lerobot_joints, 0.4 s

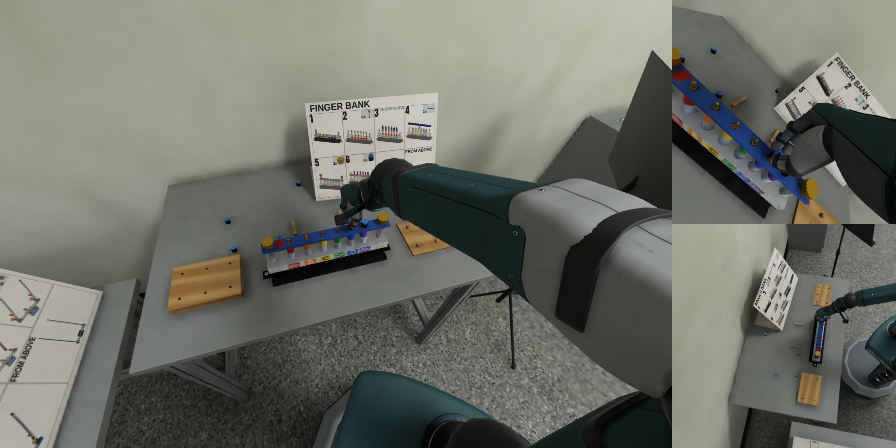R joints -41 -1 121 24 0, 402 322 953, 0 0 -100, 75 66 0, 6, tips 15 34 124, 24 54 126, 6 56 125. Torso joints 480. Base. Head 22 50. Camera 11 202 1428, 59 24 -77, 38 -93 0
{"j1.pos": -41.4, "j2.pos": -1.4, "j3.pos": 120.9, "j4.pos": 23.7, "j5.pos": 0.1, "grip.pos": 6, "thumb_x.pos": 15.1, "thumb_y.pos": 34.4, "thumb_z.pos": 124.0, "index_x.pos": 24.0, "index_y.pos": 54.2, "index_z.pos": 125.7, "middle_x.pos": 5.8, "middle_y.pos": 56.3, "middle_z.pos": 125.1, "t1.pos": 480.4, "forward.pos": 0.0, "left.pos": 0.0, "turn_left.pos": 0.0, "pan.pos": 22.3, "tilt.pos": 50.1}

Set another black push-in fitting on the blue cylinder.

{"j1.pos": -41.4, "j2.pos": -1.2, "j3.pos": 121.2, "j4.pos": 23.2, "j5.pos": 0.1, "grip.pos": 0, "thumb_x.pos": 15.1, "thumb_y.pos": 39.4, "thumb_z.pos": 123.0, "index_x.pos": 22.9, "index_y.pos": 51.2, "index_z.pos": 124.7, "middle_x.pos": 5.8, "middle_y.pos": 53.3, "middle_z.pos": 124.1, "t1.pos": 480.4, "forward.pos": 0.0, "left.pos": 0.0, "turn_left.pos": 0.0, "pan.pos": 22.3, "tilt.pos": 50.1}
